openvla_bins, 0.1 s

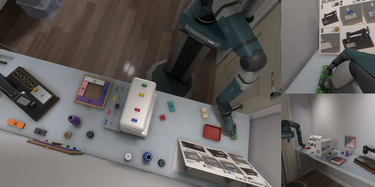R 603 239 1123, 67 48 57, -35 88 -32, 4, tips 15 32 124, 16 57 125, 6 44 70. Base. Camera 1141, 5 -33 -94

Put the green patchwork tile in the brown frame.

124 123 117 128 129 130 0 128 128 128 128 128 128 128 128 128 128 128 128
